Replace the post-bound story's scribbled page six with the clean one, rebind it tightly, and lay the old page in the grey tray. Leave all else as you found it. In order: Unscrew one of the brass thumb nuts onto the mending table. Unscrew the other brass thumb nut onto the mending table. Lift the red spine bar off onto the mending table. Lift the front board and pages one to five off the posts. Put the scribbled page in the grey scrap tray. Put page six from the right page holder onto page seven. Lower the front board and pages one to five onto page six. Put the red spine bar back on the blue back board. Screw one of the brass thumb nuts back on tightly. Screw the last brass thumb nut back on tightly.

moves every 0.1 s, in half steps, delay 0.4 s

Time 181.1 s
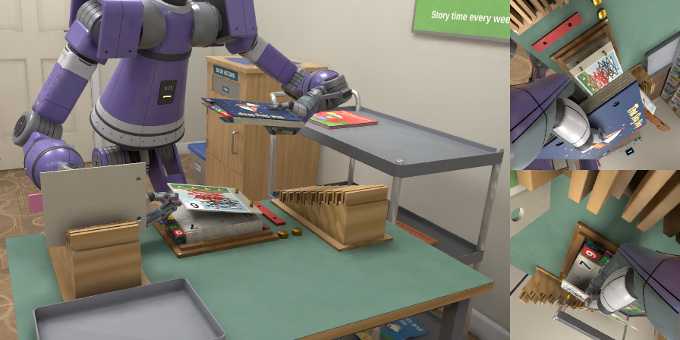C518 R459607522591477535521597509000t516539625i521553626m504553625r488550623e368583566 L512565568418471450524404515012t516465624i521438625m505438625r488440622e538561669

R492496501t502523490i495486493m500492496r500501501
R497494497r500499500
R502494495e506504498
Rt505523491i503490496
Rt505520492i503492497m501493497r500501500
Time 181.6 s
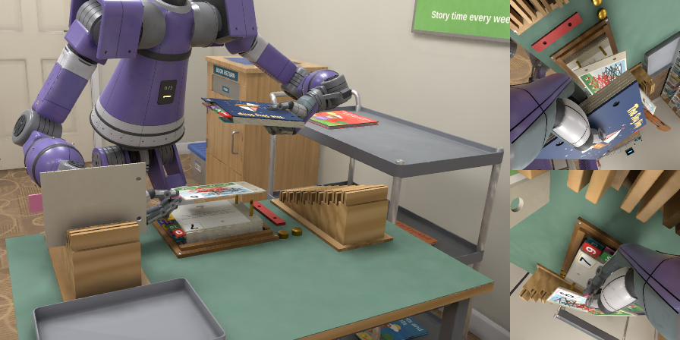C518 R459606524591476535522597509000t514539625i525550625m504555625r488546621e367583567 L512565568418471450524404515012t516465624i521438625m504438625r488440622e538561669

Rt504517494i503493498m501494497r500502501
Rt503516494i500490496
hold
Rt502517494i499489496r499500500
hold
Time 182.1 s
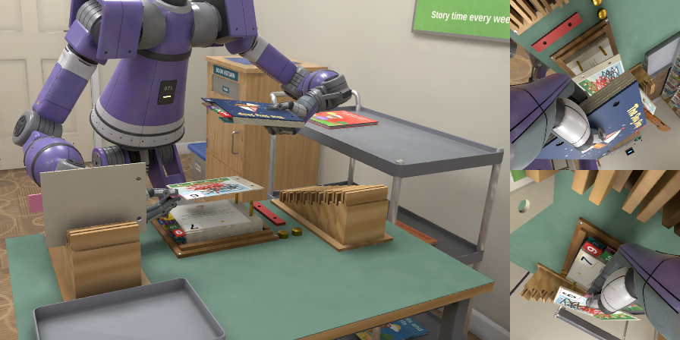C518 R459605523591476535522597510000t514540625i520552625m504554625r488545620e368584567 L512565568418471450524404515012t516465624i521438625m504438625r488440622e538561669

Rt503518493r500499499 Lt499473488
Rt503519493r501500500
Rt503520492
hold
Rt504520492i500489495
